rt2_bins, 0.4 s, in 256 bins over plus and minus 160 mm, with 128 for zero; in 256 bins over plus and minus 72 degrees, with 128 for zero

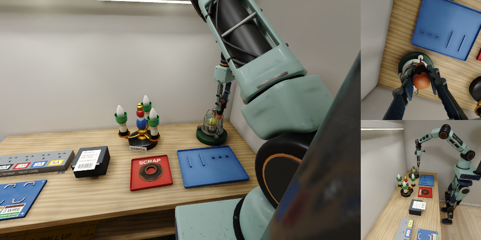R 600 -114 237, 0 0 -100, -56 83 0, 31. Base. Camera -87 187 580, 85 -13 -51, -14 -99 2

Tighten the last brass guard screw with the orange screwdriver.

0 129 126 128 128 128 219 254 128 128 128
